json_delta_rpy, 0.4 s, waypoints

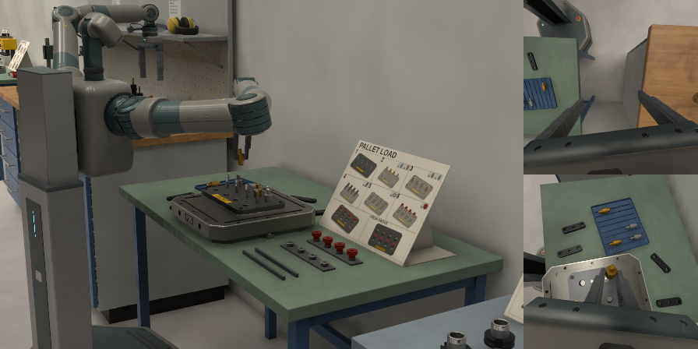R 432 -283 198, 20 36 -91, 87 -49 -1, 25. L 540 467 394, 0 0 -100, 0 100 0, 128. Base. Camera -980 -2135 703, 61 75 -24, 78 -63 0

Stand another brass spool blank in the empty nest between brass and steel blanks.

{"right": {"position": {"x": -23.1, "y": -67.8, "z": -30.4}, "rotation": {"roll": 13.2, "pitch": -7.2, "yaw": 12.7}, "grip": 0.00}, "left": {"position": {"x": 0.1, "y": 0.1, "z": -0.1}, "rotation": {"roll": 0.1, "pitch": -0.1, "yaw": 0.0}}, "base": {"forward": 0.0, "left": 0.1, "turn_left": 0.0}}
